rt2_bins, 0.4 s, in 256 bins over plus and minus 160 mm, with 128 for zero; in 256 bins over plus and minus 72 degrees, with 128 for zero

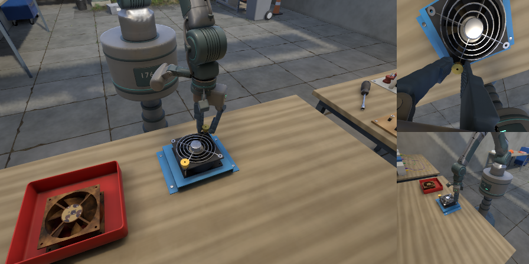R 598 55 80, 0 -1 -100, -66 -75 1, 22. Camera 1027 -148 503, -67 30 -68, 40 92 1

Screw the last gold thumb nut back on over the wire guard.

0 125 135 128 128 128 41 255
